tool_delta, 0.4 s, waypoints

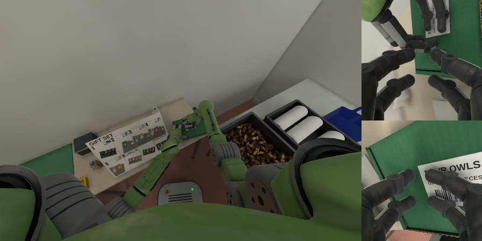R 37 786 446, -45 89 2, 89 46 -3, 11, tips 18 -15 146, 18 12 145, -18 14 145, -18 -15 146. L -7 724 385, 18 61 77, 10 77 -63, 16, tips 19 16 147, 18 -16 146, -18 -16 147, -18 16 147. Base. Head -5 58. Camera 1658, 0 85 53, 100 0 0

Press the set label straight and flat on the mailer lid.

R502496491500500500505t500500500i500505502m500502502r500500500 L500500502500500500499t500500500i500500500m500500500r500500500 B500500500
